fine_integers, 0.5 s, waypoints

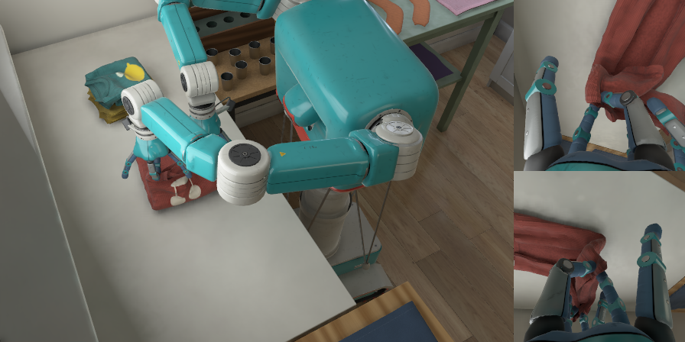R 386 17 915, 6 17 -98, 32 93 18, 1, tips 0 -15 121, 81 0 120, 0 -1 122, -76 0 122. L 513 32 909, 6 16 -98, -32 -93 -18, 0, tips 0 10 122, 76 0 122, 0 -3 125, -76 0 122. Base. Camera 523 750 1799, -21 -58 -79, -94 34 1
38609,1743,91540,5105,30568,2747,87,0,-1495,12062,8118,0,11989,0,-68,12214,-7572,0,12182,51329,3193,90888,-29287,4825,-486,32,0,1043,12180,7563,0,12196,0,-329,12455,-7567,0,12173,0,0,0

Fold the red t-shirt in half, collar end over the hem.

38431,4718,91501,3741,30836,2751,0,0,382,10900,8463,0,11708,0,-3011,9410,-7563,0,12189,50976,7254,90851,-29453,3525,-357,0,0,-1136,10654,7555,0,12203,0,3184,9337,-7572,0,12181,-145,509,-890
